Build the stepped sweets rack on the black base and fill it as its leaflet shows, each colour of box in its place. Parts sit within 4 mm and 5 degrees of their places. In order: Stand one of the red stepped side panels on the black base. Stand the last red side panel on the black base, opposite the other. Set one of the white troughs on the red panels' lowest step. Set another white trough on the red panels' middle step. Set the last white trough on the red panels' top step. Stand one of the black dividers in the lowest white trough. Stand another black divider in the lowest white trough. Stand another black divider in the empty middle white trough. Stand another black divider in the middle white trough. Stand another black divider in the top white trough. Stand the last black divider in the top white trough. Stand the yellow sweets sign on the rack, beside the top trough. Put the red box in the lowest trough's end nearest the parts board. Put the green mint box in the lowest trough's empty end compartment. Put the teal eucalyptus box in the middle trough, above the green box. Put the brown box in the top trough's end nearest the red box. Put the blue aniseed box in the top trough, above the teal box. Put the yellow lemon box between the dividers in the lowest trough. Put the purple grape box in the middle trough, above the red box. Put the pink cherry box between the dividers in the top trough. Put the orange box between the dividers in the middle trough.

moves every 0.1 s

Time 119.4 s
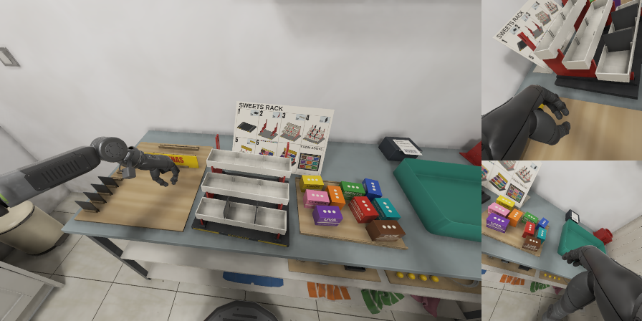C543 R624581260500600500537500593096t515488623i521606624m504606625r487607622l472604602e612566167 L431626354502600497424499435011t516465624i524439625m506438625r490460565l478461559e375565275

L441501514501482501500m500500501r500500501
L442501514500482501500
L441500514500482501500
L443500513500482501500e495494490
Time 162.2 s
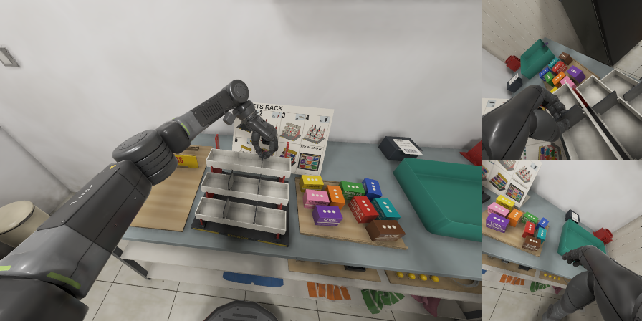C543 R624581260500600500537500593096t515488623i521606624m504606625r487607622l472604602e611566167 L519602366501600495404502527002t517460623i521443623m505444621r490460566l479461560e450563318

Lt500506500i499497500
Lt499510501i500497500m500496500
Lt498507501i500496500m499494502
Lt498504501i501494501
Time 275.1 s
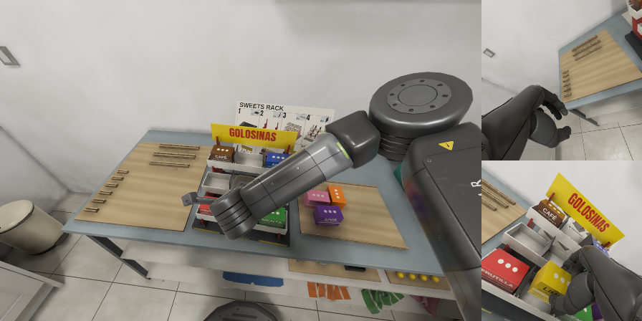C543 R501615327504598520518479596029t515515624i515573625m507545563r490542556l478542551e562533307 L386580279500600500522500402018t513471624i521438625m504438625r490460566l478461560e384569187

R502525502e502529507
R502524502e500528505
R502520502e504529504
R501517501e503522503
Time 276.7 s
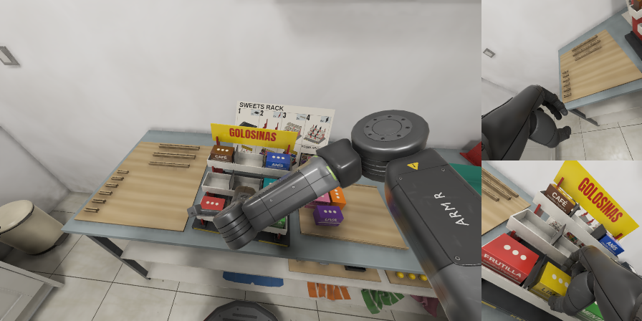C543 R501625327504598520518479596034t514512624i515577625m507545563r490542556l478542551e564548310 L386580279500600500522500402018t513471624i521438625m504438625r490460566l478461560e383569187

R500478497t500499500i500506500m500498507
R500476495t500501500i500504500m500499509r500497504l501498506e500484498
R500476493r500499505l500500504e499484498
R500474491m500501504l500500502e499483497
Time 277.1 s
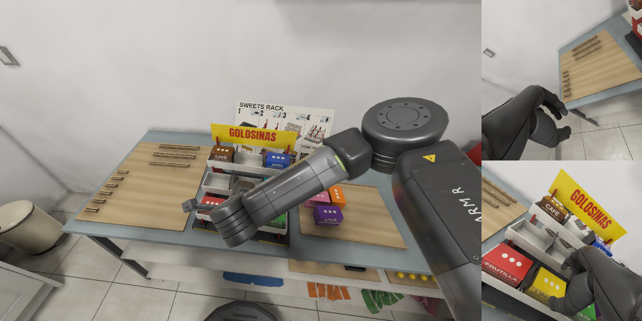C543 R501616324504598520518479596036t515512624i515582625m507543572r490539563l478540557e564542309 L386581279500600500522500402018t513471624i521438625m504438625r490460566l478461560e383569187

R503472489499500500500m500501502r500501503l500500502e503481496
R517469488m500500502r500500502
R533471488500499500500r500500502
R548482494500498500500l500500501
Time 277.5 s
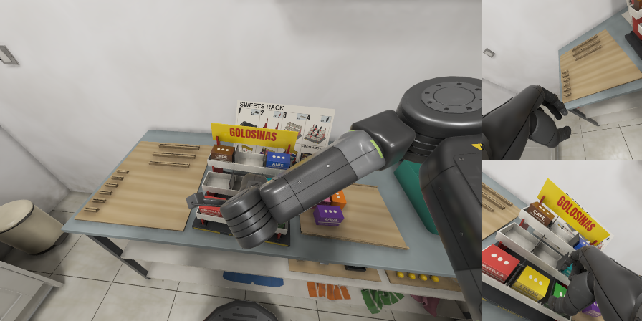C543 R509604320503598520517479596036t515512624i515582625m507543574r490540565l478540558e572534306 L386580279500600500522500402018t513471624i521438625m504438625r490460566l478461560e384569187

R555497500500497500500e558493482
R559507504499497500500l501500501e563499477
R559508505500496500500e563502470
R559508505500496500500e565504462
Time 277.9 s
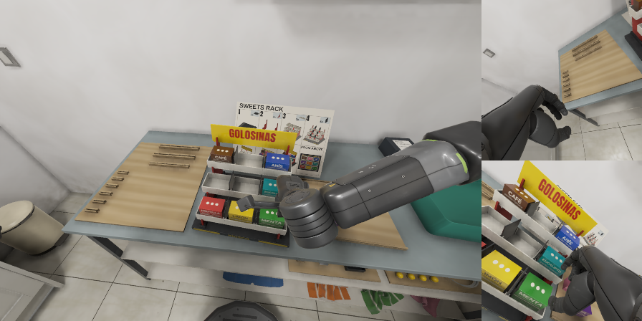C543 R531607321502598520513479597036t515512624i515582625m507543574r490540566l479540559e596534298 L386581279500600500522500402018t513471624i521438625m504438625r490460566l478461560e383569187

R558508504500497500500e562506456
R558508504500497500500
R558507505500497500500e562522439
R560509505500497500500e558535430
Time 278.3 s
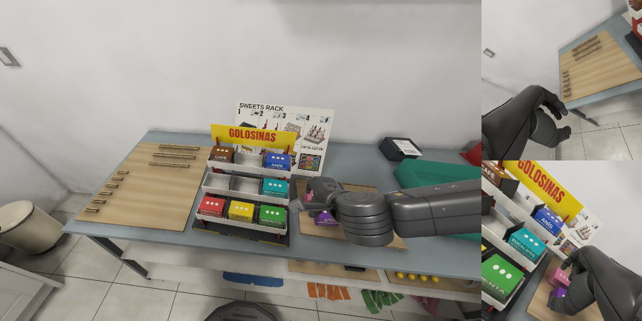C543 R554610323501598520508480598036t515512624i515582625m507543574r490540566l479540559e621538278 L386581279500600500522500402018t513471624i521438625m504438625r490460566l478461560e383569187

R559511505500497500500e547534428
R554516508501497500500e534530436
R546522510e519524451
R534529513500499500500
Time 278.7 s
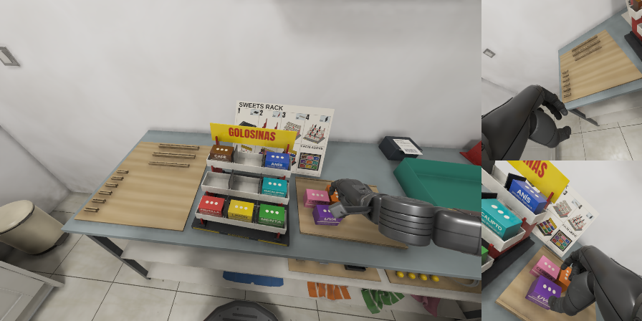C543 R573616326501598521505479598036t515512624i515582625m507543574r490540566l479540559e636550254 L386580279500600500522500402018t513471624i521438625m504438625r490460566l478461560e383569188

R523533515
R513534514
R506528511
R502516506
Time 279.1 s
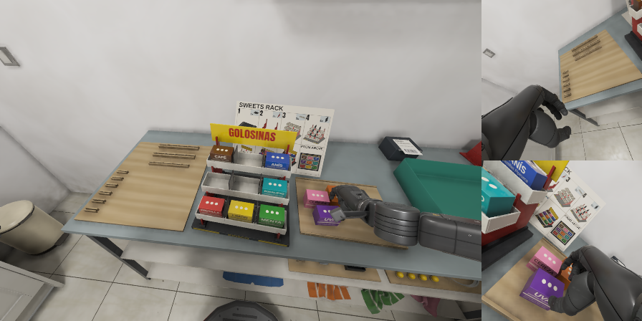C543 R578629331501598520505480598036t515512624i515582625m507543574r490540566l479540559e636554254 L386580279500600500522500402018t513471624i521438625m504438625r490460566l478461560e383569187

R500506503
hold
hold
hold
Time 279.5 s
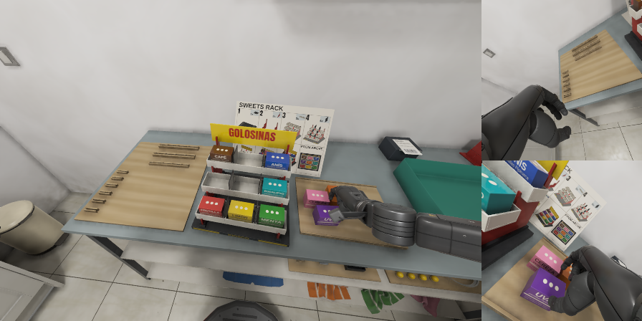C543 R578629331501598521505479598036t515512624i515582625m507543574r490540566l479540559e636555255 L386580279500600500522500402018t513471624i521438625m504438625r490460566l478461560e383569188

R492497502500503501500t500506500i500494500
R482496502500507501500t500511500i500489500
R471496503500511502500t500512500i500488500
R466500503500513502500t501510500i501488500
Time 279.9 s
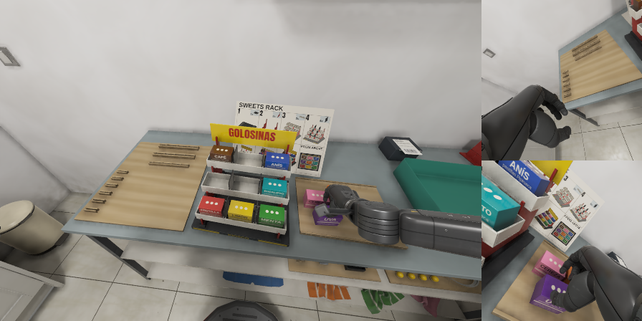C543 R570628332501598521515479597020t515523624i515571625m507543574r490540566l479540559e633556262 L386580279500600500522500402018t513471624i521438625m504438625r490460566l478461560e383569188

R472506503500511502500t501509500i501488500
R482510502500507501500t500509500i500495500
R494508501t500503500i500495500
R499504500t500503500
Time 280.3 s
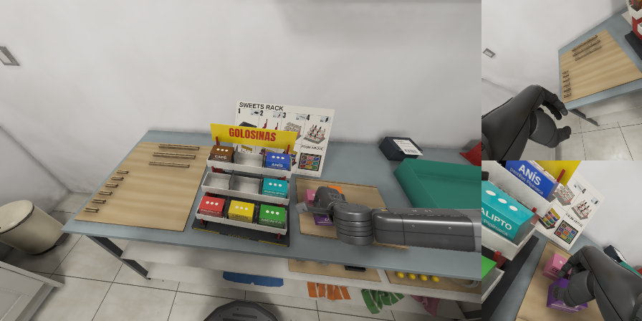C543 R564631332501598521524479595007t515531624i515562626m507543574r490540566l479540559e627559273 L386580279500600500522500402018t513471624i521438625m504438625r490460566l478461560e383569187

Ri500497499
Rt501509498i502490497m500500498r500501499l500500499
Rt500501500i500498500m499500500r500501500l500499500
R500504502t500507498i501493498m500500499r500500499l500500499
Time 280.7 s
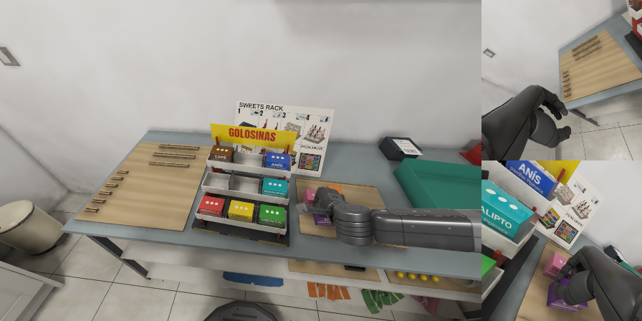C543 R564631332501598521524479595000t516535624i516556624m506543573r490541566l479539559e627560273 L386580279500600500522500402018t513471624i521438625m504438625r490460566l478461560e383569187

R500512502t499498501i499505502m500500501r500500501l500500501
R501518501i499505501l500500501e497507504
R504520501500500501500e497508502
R507516501
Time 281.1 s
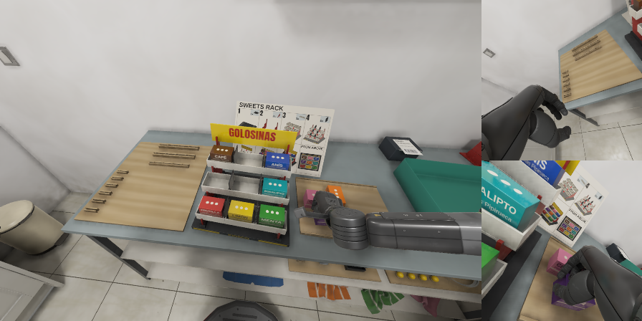C543 R564638332501598521524479595003t515534624i516560625m506543574r490540566l479539560e626562274 L386580279500600500522500402018t513471624i521438625m504438625r490460566l478461560e383569187

R510509500t500499500
R513502500
R514500500
R514500500
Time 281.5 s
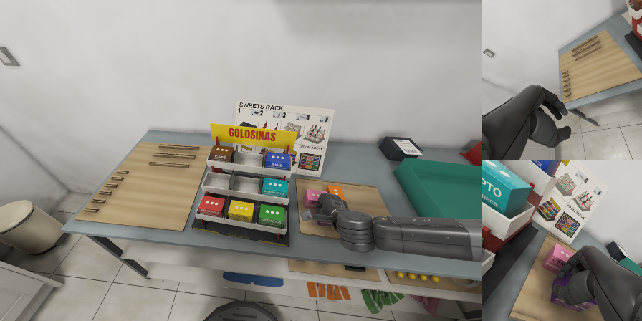C543 R569639332500598521524479595003t515533624i516560625m506543574r490540566l479539560e628562271 L386580279500600500522500402018t513471624i521438625m504438625r490460566l478461560e383569187

R514500500
R511495500
R504487501
R499480501e502490497
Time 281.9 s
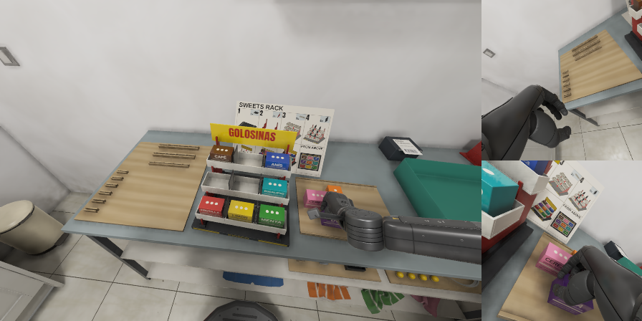C543 R572636332500598521524479595003t515533624i516560625m506543574r490540566l479539560e630561267 L386580279500600500522500402018t513471624i521438625m504438625r490460566l478461560e383569187

R498477501e502487498
R500481501
R500490501
hold
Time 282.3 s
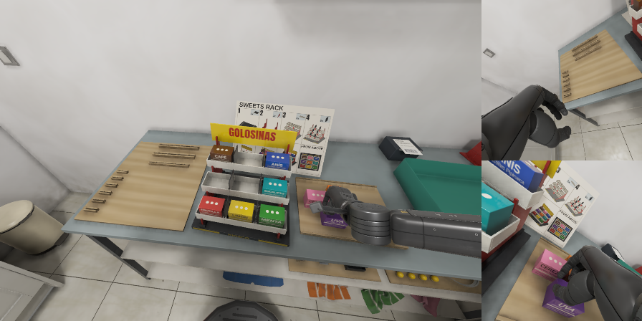C543 R572630332501598521524479595003t515533624i516560625m506543574r490540566l479539560e631557266 L386580279500600500522500402018t513471624i521438625m504438625r490460566l478461560e383569188

hold
R507496500500500499500t500497500i499503500
R515492499500498498500t500491500i499509500
R525490497500497498500t500486500i499514500
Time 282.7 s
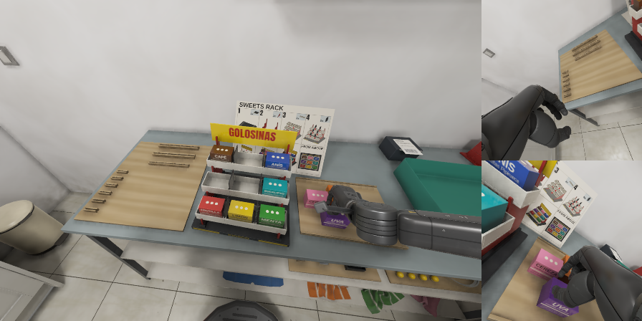C543 R575628331502598521522479595012t515528624i515565625m506543574r490540566l479539560e633556263 L386580279500600500522500402018t513471624i521438625m504438625r490460566l478461560e383569187

R529493496499496497500t500483500i500517500
R525500496499497498500t500484500i500516500
R516507498
R507508500500499500500
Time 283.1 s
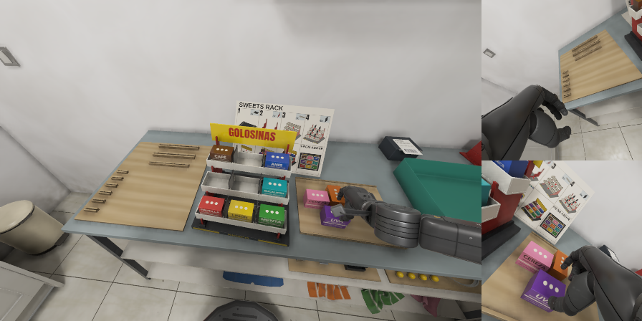C543 R583629330503598520518479596038t515511624i515583625m506543574r490540566l479539560e636556253 L386580279500600500522500402018t513471624i521438625m504438625r490460566l478461560e383569188

hold
hold
hold
hold
R500507500500500499500
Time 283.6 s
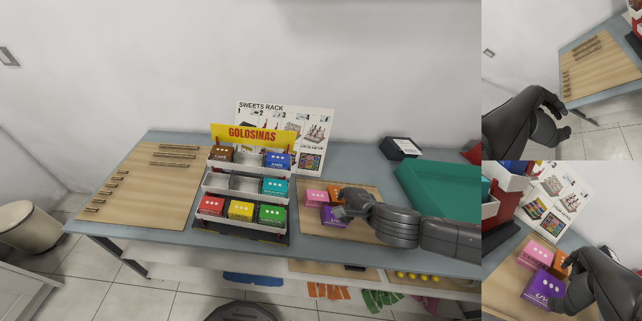C543 R584629330503598521518479596039t515510624i515584625m506543574r490540566l479539560e636556252 L386580279500600500522500402018t513471624i521438625m504438625r490460566l478461560e383569188

R499515499
R499521500e498503509
R500521501
R500516501500499500500
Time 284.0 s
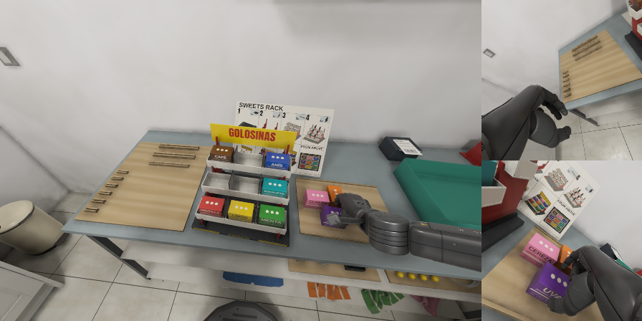C543 R583637330504598521517479596039t515510624i515584625m506543574r490540566l479539560e635558256 L386580279500600500522500402018t513471624i521438625m504438625r490460566l478461560e383569188

R500510500
hold
hold
hold
Rt500504500i500497500
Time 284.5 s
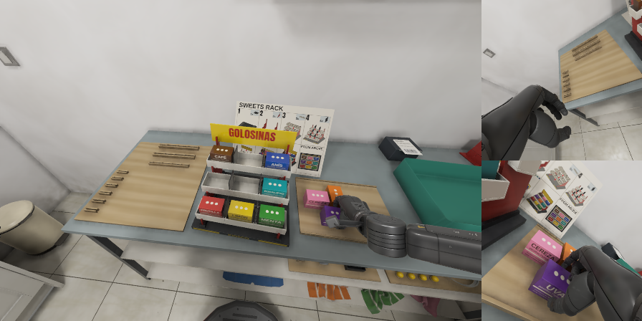C543 R583639329504598521517479596039t515510624i515584625m506543574r490540566l479539560e635559256 L386580279500600500522500402018t513471624i521438625m504438625r490460566l478461560e383569188

Rt500506500i500495500
Rt500506500i500495500
Rt500504500i500495500
Rt500503500i501500500
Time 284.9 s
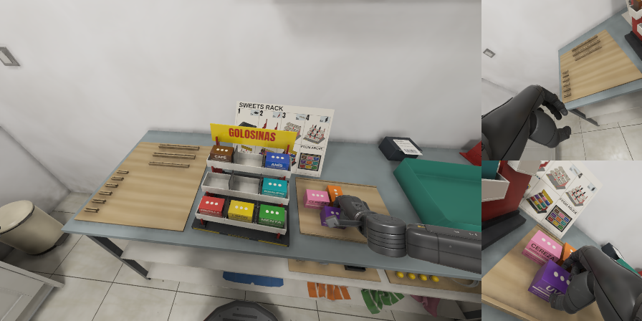C543 R583639329504598521517479596030t515516624i515579625m506543574r490540566l479539560e635559256 L386580279500600500522500402018t513471624i521438625m504438625r490460566l478461560e383569187

Rt500503500i500501500
Rt500504500
Rt501506499i501491499m500500499r500500499l500500499
Rt502515497i502482497m500500497r500500497l500500497
Rt502521495i502476495l501500497
R500499501t502522495m500500497r500500497
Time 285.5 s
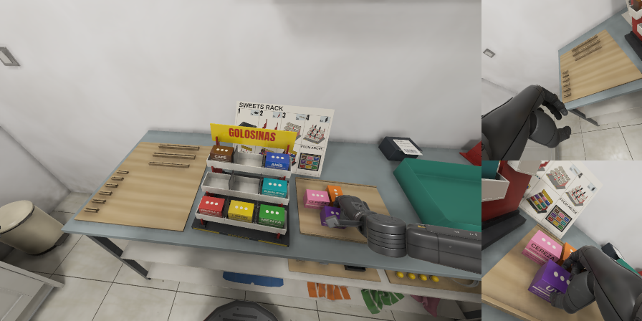C543 R583639329504598521517479596027t515519624i515577625m506543571r490540564l479539557e635559256 L386580279500600500522500402018t513471624i521438625m504438625r490460566l478461560e383569187

R500490501t502523495i502477496m500500497r500500497l501501498
R500480501m500500497l501500498
R500474501i503478495m500500497r500500497l500500498
R501476501m500500497r500500497l500500498
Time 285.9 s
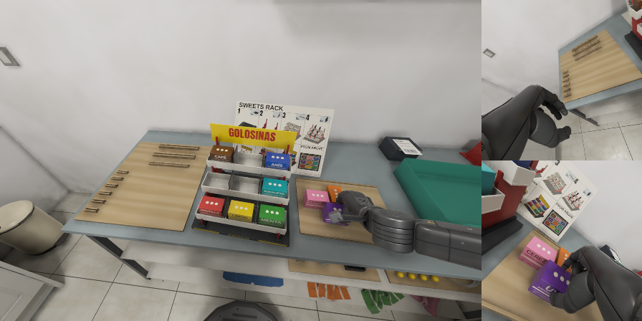C543 R583631329504598521517479596027t515518624i515576625m506543568r491540560l479539555e636557254 L386580279500600500522500402018t513471624i521438625m504438625r490460566l478461560e383569187

R500484501
Rt501524494m500500497r500501497l500501498
hold
hold
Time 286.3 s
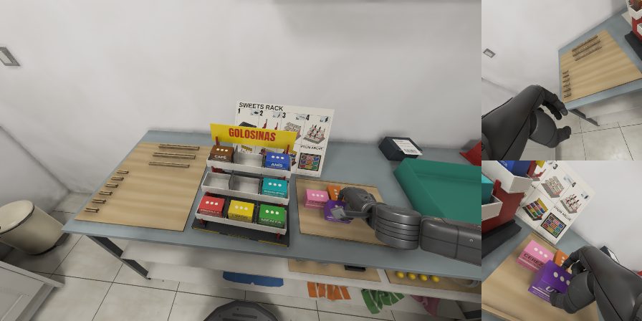C543 R583629329504598521517479596027t515518624i515576625m506544564r491541557l479541552e636556253 L386580279500600500522500402018t513471624i521438625m504438625r490460566l478461560e383569188

R500488501t502524494m500501498r499501499l500501499
R500475500
R501459501
R500450501r500501499l500501499e503485487
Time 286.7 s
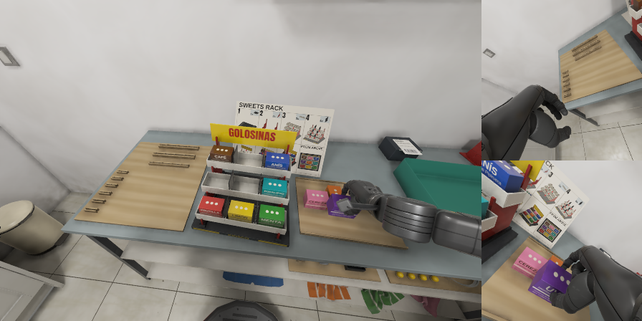C543 R583618329504598521517479596027t515519624i515576625m506545563r490542557l478541551e637554249 L386580279500600500522500402018t513471624i521438625m504438625r490460566l478461560e383569187

R495445502e501482493 Le501498497
R488445504
R475456506499500500500
R462464510
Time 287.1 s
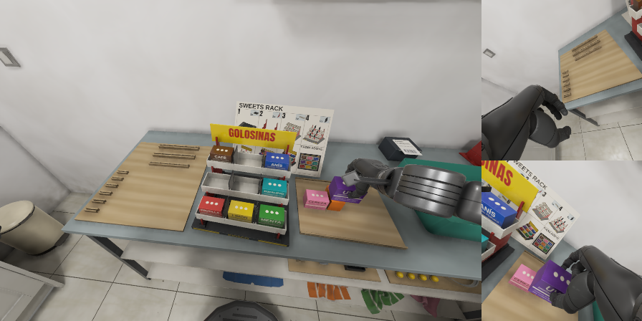C543 R577598331504598521517479596027t515519624i515576625m506545563r490543556l478542551e636547251 L386581279500600500522500402018t513471624i521438625m504438625r490460566l478461560e383569187

R451479512e478475552
R446489514e469475559
R445497513
R444499513
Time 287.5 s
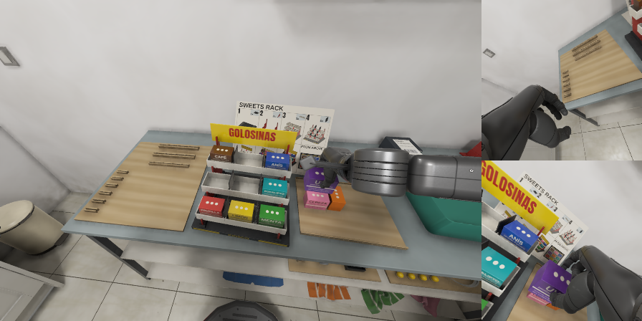C543 R556594335504598520517479596027t515519624i515576625m506545563r490543556l478542551e626538272 L386580279500600500522500402018t513471624i521438625m504438625r490460566l478461560e383569187

R444500513499500501500
R445500513e452489547
R446499513
R445499513
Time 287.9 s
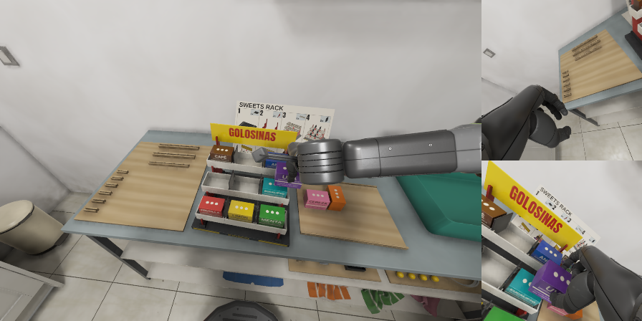C543 R534594339504598520517480597027t515519624i515576625m506545563r490543556l478542551e607534291 L386580279500600500522500402018t513471624i521438625m504438625r490460566l478461560e383569187

R445500513
R445500513e446499529
R445500513e446498524
R446499512500500501500e447499519
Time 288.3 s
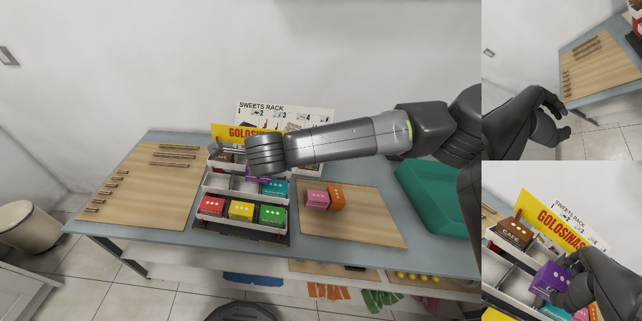C543 R511594344504598519517480597027t515519624i515576625m506545563r490543556l478542551e586534302 L386580279500600500522500402018t513471624i521438625m504438625r490460566l478461560e383569187

R445499512e445502516
R445499513e445505513
R447499513500499501500e447506509 Le500502500
R449501512e450514507
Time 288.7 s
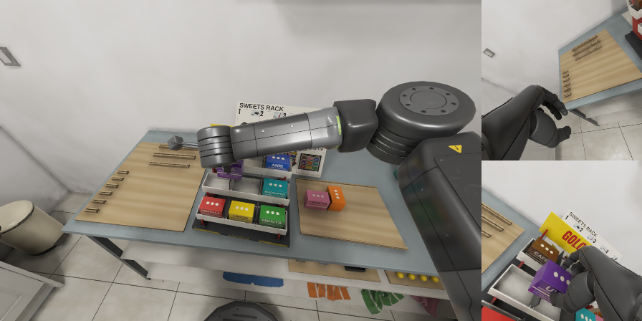C543 R490595348503598519517481597027t515519624i515576625m506545563r490543556l478542551e564536308 L386581279500600500522500402018t513471624i521438625m504438625r490460566l478461560e384569187

R461505509e462522506
R475509506e476525504
R490508504e488519503
Re495508501
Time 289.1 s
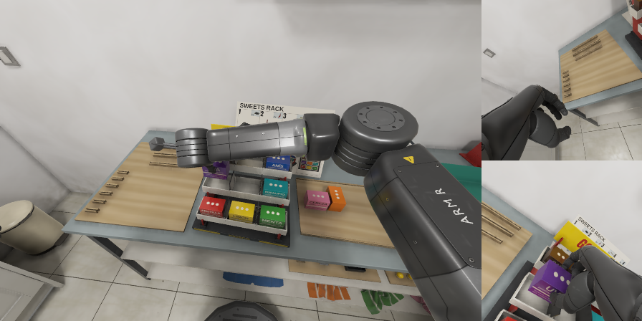C543 R480597350503598519517481597027t515519624i515576625m506545563r490543556l478542551e554543309 L386580279500600500522500402018t513471624i521438625m504438625r490460566l478461560e384569187

R502501500500500500500
hold
R501500500
R501503500
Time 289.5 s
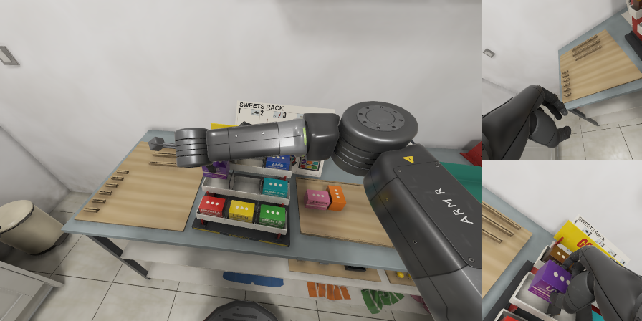C543 R480597350503598519517481597027t515519624i515576625m506545563r490543556l478542551e554544309 L386580279500600500522500402018t513471624i521438625m504438625r490460566l478461560e384569187

R501507500e498509501
R502514500499501500500e498519502
R502519500e499526502
R502524501t503523495m500501500e499531501
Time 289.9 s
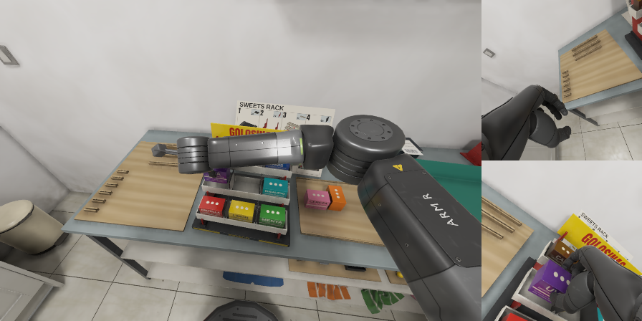C543 R480603350503598518517482597027t515519624i515576625m506545563r490543556l478542551e554550310 L386580279500600500522500402018t513471624i521438625m504438625r490460566l478461560e384569187

R501524502e500531500
R502523502e500532499
R502520502e501531498
R501514502e499524498
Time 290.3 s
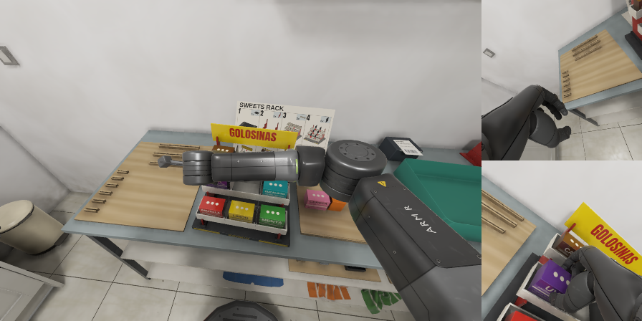C543 R480612350503598518518482597028t516518624i515576625m506545563r490543556l478542551e554563309 L386581279500600500522500402018t513471624i521438625m504438625r490460566l478461560e384569187

R501510501e499518498
R501506500e500512498
Re499505499
hold
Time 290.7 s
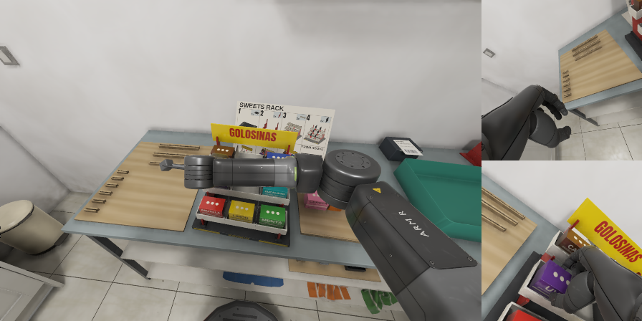C543 R481615350503598518518482597028t516518624i515576625m506545563r490543556l478542551e554568309 L386580279500600500522500402018t513471624i521438625m504438625r490460566l478461560e384569187

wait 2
R501500501t501518496i501484497
Rt500506499i500494499
Rt500499500i500501500
R501498500t500499500
R501494500t500498500i500501500
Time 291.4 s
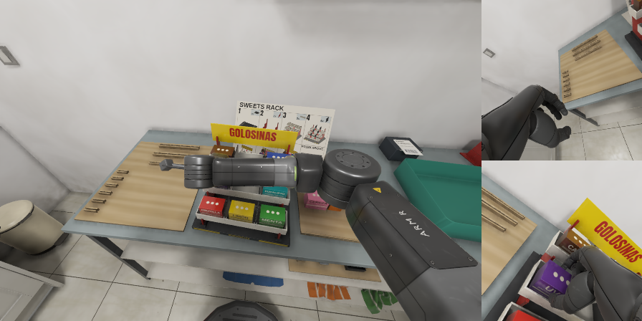C543 R480614350503598518518482597031t515516624i515578625m506545563r490543556l478542551e554568309 L386580279500600500522500402018t513471624i521438625m504438625r490460566l478461560e384569187

R501489500t500498500i500502500
R501483498t500495500i500504500m500499502r500499501l500499501
R500479496t500496500i500504500m500499505r500497503l501497503
R499476495t500498500i500501500m500500506r500498506l501497504
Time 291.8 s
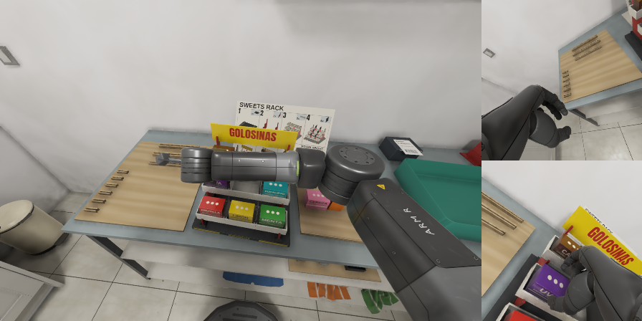C543 R480608349503598518518482597037t515512624i515582625m506544566r490540558l478540553e554565309 L386580279500600500522500402018t513471624i521438625m504438625r490460566l478461560e383569187

R499477492m500500506l501499505
R498484484m500500505r500500503l500500503
R499493477m500499505r500500502l500500502e497495500
R506499471r500500502l500500502e503488501
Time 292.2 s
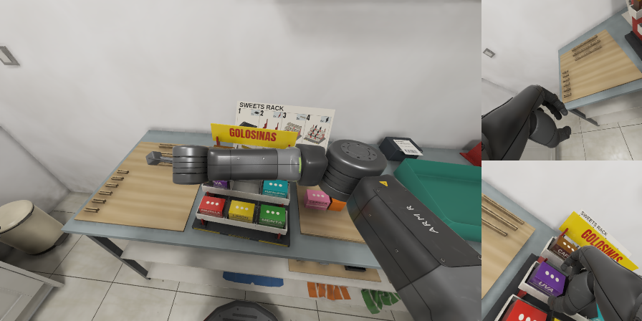C543 R479603342503598518517482597036t515512624i515581625m506544573r490540563l478539557e554563310 L386581279500600500522500402018t513471624i521438625m504438625r490460566l478461560e384569187

R518500470500500500500r500500502e513487501
R535501480r500500502l500500502e530493500
R550501492500500500500r500500502e546497498
R559502499e555499494
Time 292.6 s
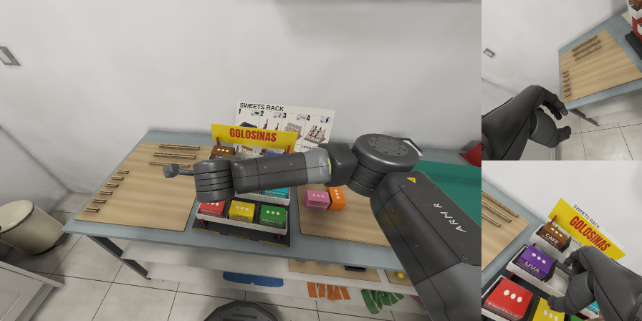C543 R494603336503598519517481597036t515512624i515581625m506544574r490540565l478539559e565559310 L386581279500600500522500402018t513471624i521438625m504438625r490460566l478461560e384569187

R559501500500499500500e557498490
R558500500e558499485
R557501500e556498481
R557501499500500499500e555497477
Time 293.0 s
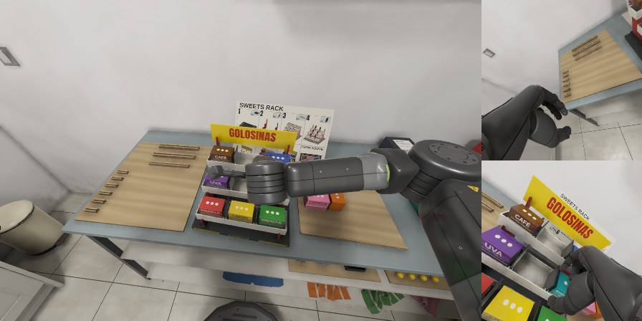C543 R516603335502598519516481597036t515512624i515581625m506544574r490540566l478539559e588559305 L386581279500600500522500402018t513471624i521438625m504438625r490460566l478461560e383569187

R559501499e557498471
R558501500e554498467
R558500500500499500500e554502460
R558501500
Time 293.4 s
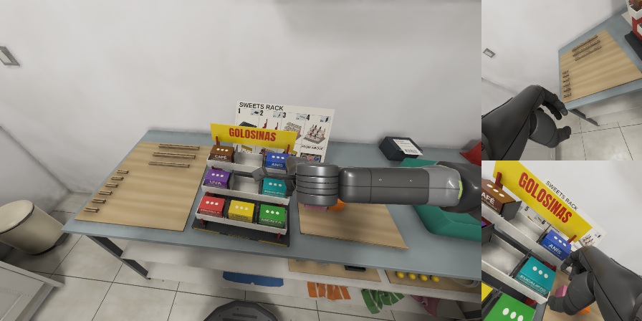C543 R539603335503598520515480597036t515512624i515581625m506544574r490540566l478539559e610558292 L386580279500600500522500402018t513471624i521438625m504438625r490460566l478461560e383569187

R558501500
R557504501
R555507503501500500500
R549514507
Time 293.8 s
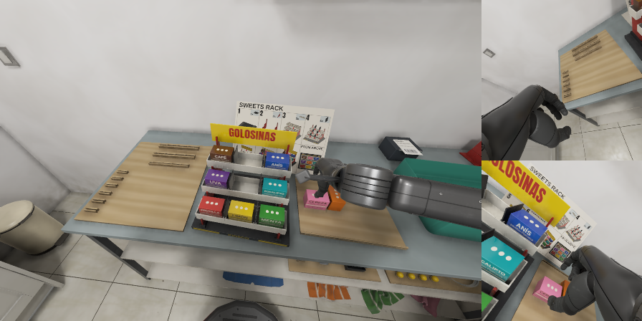C543 R560605336503598520515479597036t515512624i515581625m506544574r490540566l478539559e627559273 L386580279500600500522500402018t513471624i521438625m504438625r490460566l478461560e383569187

R541522511e517504468
R531530515500500499500e509505482
R521534517
R512536518
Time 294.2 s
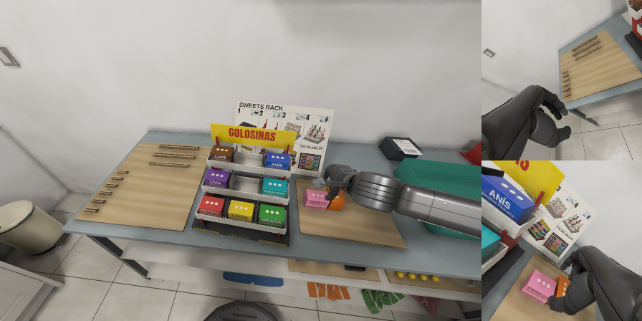C543 R572617342504598520515479597036t515512624i515581625m506544574r490540566l478539559e632562264 L386580279500600500522500402018t513471624i521438625m504438625r490460566l478461560e383569188

R506534518
R503530516
R503525513
R502515508
